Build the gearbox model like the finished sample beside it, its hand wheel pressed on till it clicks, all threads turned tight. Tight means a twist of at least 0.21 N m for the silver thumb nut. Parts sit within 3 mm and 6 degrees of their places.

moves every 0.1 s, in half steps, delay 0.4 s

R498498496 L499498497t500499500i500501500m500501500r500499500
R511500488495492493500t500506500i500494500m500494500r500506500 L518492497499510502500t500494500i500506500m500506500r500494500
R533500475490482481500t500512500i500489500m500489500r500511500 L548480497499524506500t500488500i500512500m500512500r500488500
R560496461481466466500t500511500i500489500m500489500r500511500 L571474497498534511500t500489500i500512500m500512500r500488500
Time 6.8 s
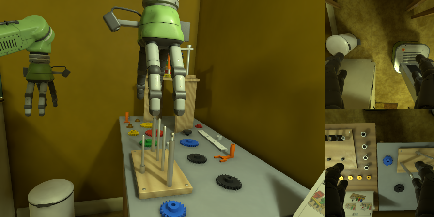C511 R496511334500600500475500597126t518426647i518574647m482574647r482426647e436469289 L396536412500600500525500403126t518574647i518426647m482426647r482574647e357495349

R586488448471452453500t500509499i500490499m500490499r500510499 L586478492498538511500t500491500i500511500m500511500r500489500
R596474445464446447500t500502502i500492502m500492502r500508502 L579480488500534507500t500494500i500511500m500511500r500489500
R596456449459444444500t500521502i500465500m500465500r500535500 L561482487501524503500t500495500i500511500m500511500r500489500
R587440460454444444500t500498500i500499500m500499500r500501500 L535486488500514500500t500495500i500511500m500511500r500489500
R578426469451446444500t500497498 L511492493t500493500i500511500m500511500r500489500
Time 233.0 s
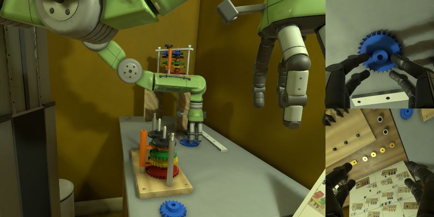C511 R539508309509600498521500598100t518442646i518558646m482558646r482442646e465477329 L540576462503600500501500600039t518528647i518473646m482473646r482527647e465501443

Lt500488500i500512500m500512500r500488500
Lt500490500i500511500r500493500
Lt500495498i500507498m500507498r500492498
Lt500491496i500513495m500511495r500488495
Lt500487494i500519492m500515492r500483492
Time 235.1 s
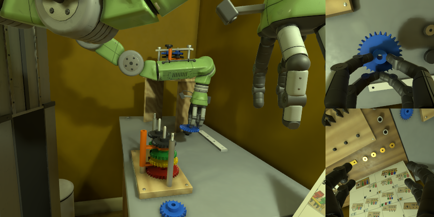C511 R539508309509600498521500598100t518442646i518558646m482558646r482442646e465477329 L537554451489599500497499600021t519518646i518481646m482494642r482506643e468492440

L434450427501490491500
Re503498499 L432454426500488488500e425498494
L431458428501488487500
L432466433502490485500
L438474439501492487500
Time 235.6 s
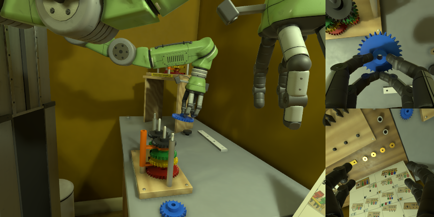C511 R539508309508600498521500598100t518442646i518558646m482558646r482442646e465477329 L524537429486599499487500599021t519518646i518481646m482494642r482506643e454482434

L447488448502494489500
L458500460501494491500
L473512475500496496500
L486516488
L495512497500500500500
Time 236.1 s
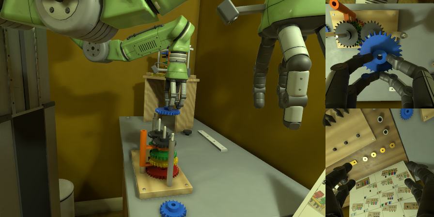C511 R539508309508600498521500598100t518442646i518558646m482558646r482442646e465476329 L507528411500600500478500598021t519518646i518481646m482494642r482506643e435482437

hold
L497498501
hold
hold
hold
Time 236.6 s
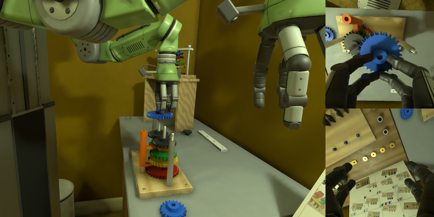C511 R539508309508600498521500598100t518442646i518558646m482558646r482442646e465476329 L503530407504600501476500597021t519518646i518481646m482494642r482506643e432484438

hold
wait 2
L497502501
L499506502
L499508502e501512498
L499510502
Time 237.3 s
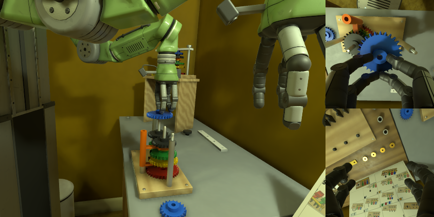C511 R539508309509600498521500598100t518442646i518558646m482558646r482442646e465476329 L503530407504600501476500597021t519518646i518481646m482494642r482506643e432484438

L499508502
L499508502
L497510501
L497510501
L497508501
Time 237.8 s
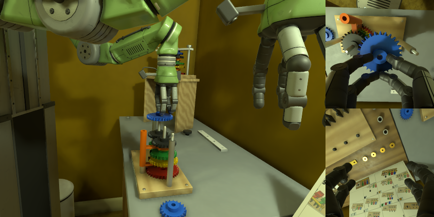C511 R539508309509600498521500598100t518442646i518558646m482558646r482442646e465477329 L503532407504600501476500597021t519518646i518481646m482494642r482506643e432485438

hold
hold
hold
L497514501
L497528501
